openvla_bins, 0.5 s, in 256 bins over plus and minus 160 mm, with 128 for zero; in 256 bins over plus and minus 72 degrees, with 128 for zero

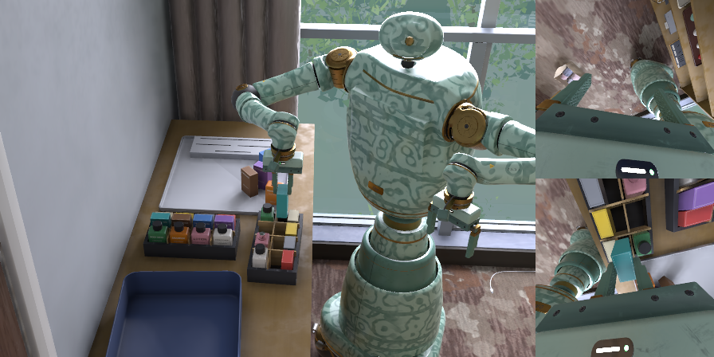R 43 31 2041, 0 82 57, -99 -6 9, 30. L 457 156 1765, 0 82 57, -65 -43 62, 110. Base. Camera 1352, 0 -82 -57

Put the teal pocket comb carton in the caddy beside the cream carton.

128 135 133 128 128 128 63 128 128 128 128 128 128 255 128 128 128
